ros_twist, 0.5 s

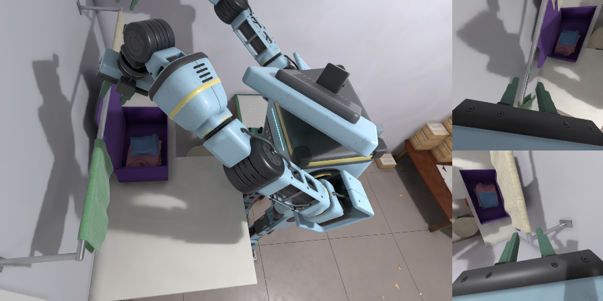R 581 -456 622, 49 15 -86, 87 -1 50, 35. L 567 6 645, 49 -16 -86, -87 0 -50, 36. Base. Camera 419 498 1139, -18 -54 -82, -98 12 13

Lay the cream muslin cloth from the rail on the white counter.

right_twist: {linear: {x: 0.020, y: 0.005, z: -0.036}, angular: {x: 0.00, y: 0.00, z: 0.00}}
right_gripper: {position: 0.035}
left_twist: {linear: {x: 0.000, y: 0.000, z: 0.000}, angular: {x: 0.00, y: 0.00, z: 0.00}}
left_gripper: {position: 0.036}
cmd_vel: {linear: {x: 0.000, y: 0.000}, angular: {z: 0.000}}
